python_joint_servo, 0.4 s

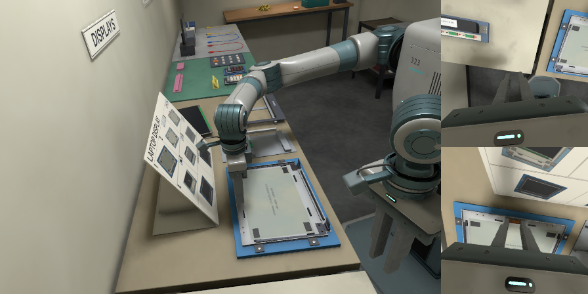R joints 83 11 -80 70 81 -96 70, 704 -25 50, 0 -1 -100, -20 -98 1, 31. L joints 124 57 -118 106 -72 86 -131, 563 369 188, 0 -1 -100, 8 -100 1, 22. Torso joints 632. Base. Camera 875 619 660, -17 -82 -55, -96 27 -11
right.servo_j([1.456, 0.200, -1.404, 1.228, 1.414, -1.671, 1.214])
right.gripper.move(0.031)
left.servo_j([2.167, 0.987, -2.061, 1.848, -1.261, 1.502, -2.287])
left.gripper.move(0.022)
torso.move(0.632)
base.move(0.000, 0.000, 0.000)

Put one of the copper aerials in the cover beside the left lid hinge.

right.servo_j([1.476, -0.051, -1.418, 0.914, 1.398, -1.631, 1.170])
right.gripper.move(0.028)
left.servo_j([2.168, 0.985, -2.061, 1.849, -1.260, 1.502, -2.286])
